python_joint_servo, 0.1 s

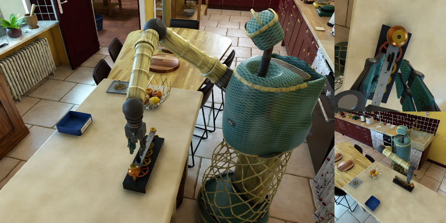R joints 132 21 51 99 128 68 9, 733 -27 210, 0 0 -100, 73 -68 0, 34. Torso joints 642. Base. Camera 990 737 1037, -38 -70 -61, -88 48 0
arm.servo_j([2.301, 0.373, 0.882, 1.724, 2.232, 1.186, 0.157])
arm.gripper.move(0.034)
torso.move(0.642)
base.move(0.000, 0.000, 0.000)

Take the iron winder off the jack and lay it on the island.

arm.servo_j([2.277, 0.366, 0.855, 1.742, 2.208, 1.134, 0.168])
